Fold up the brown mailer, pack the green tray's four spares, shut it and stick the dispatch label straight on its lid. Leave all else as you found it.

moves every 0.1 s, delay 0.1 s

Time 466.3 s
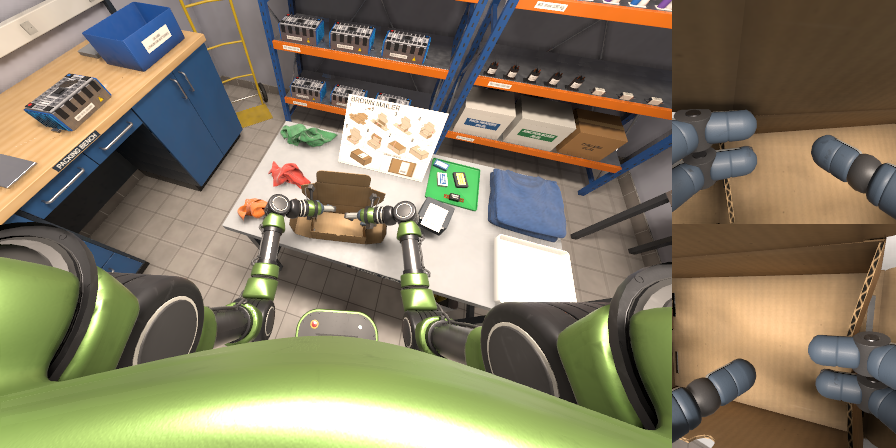C563 R527704354464588532592538500030t500476630i512521630m488525632e562657250 L495700370536576555593478470029t500524629i512477631m488478631e452657259

Rm500501500 L494468498500500498500m500495502
R500505499i500507503m500500501 L483465494499501498500m500502498
Ri500508503m500500501 L470472488496503497500m500505496
L450479484494505495500m500506496
Ri500509504 L432481482494507492500m500504498
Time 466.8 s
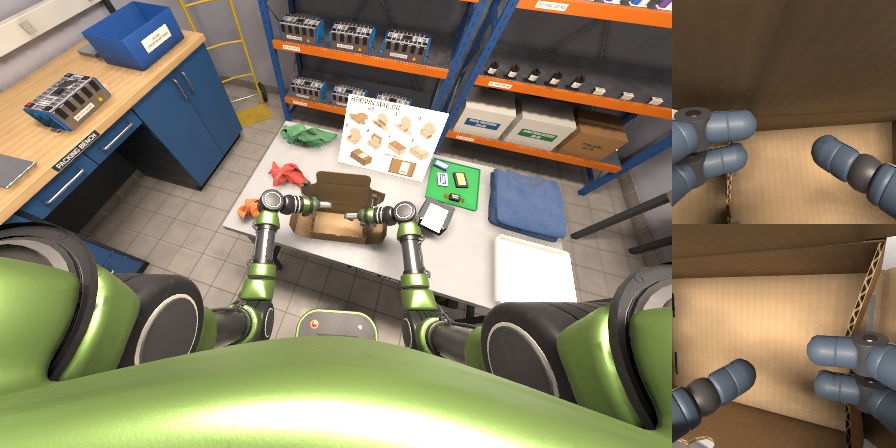C563 R527704353464588532592538500029t500476630i512521630m488523631e562657250 L491691367538576554592476469032t500524629i512477631m488473633e452657257

L418485485496506493500
L412492490499504495500
Ri500509504 L414508497502502497500
L420524503504502497500
Ri500510504 L439527505504501498500
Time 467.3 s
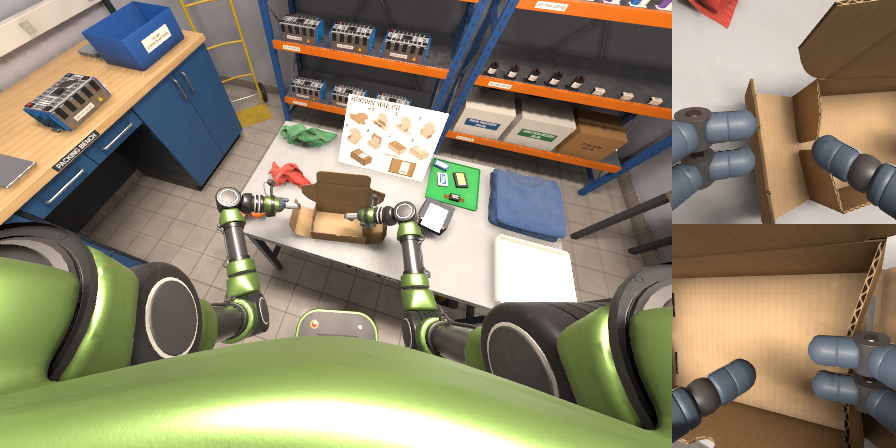C563 R528704353464588532592538500029t500476630i512521630m488523631e562657250 L462687363547574548588467464030t500524629i512477631m488477631e448656261

Rm500501500 L462520504
L482511502501500500500
hold
Rm500502501 L499501500
hold
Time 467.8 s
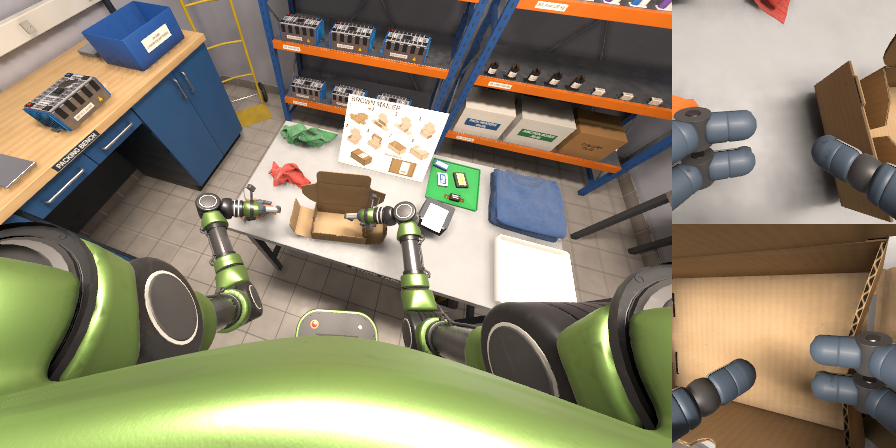C563 R528704353464588532593538500029t500476630i512522630m488522630e563657249 L447694364549571550586466462030t500524629i512477631m488477631e443655267

Ri500510504
Lt500501503i500504502m500504502
Rm500503501 Lt500503507i500508503m500508503
Lt500504508i500513497m500508504
Lt500506507i500516492m500509503
